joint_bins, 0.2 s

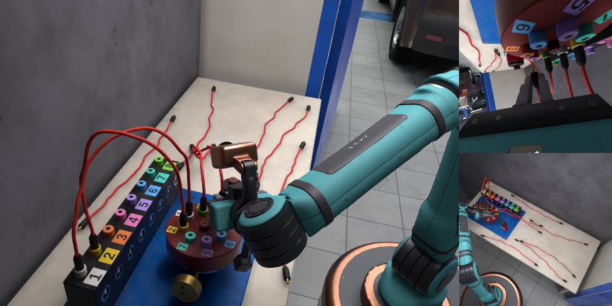R joints -39 5 106 -60 92 114, 634 217 172, 38 -80 -46, 90 43 0, 14. Base. Camera 599 834 704, 4 -83 -56, -99 -10 7

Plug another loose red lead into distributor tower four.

128 129 128 128 128 128 0 128 128 128
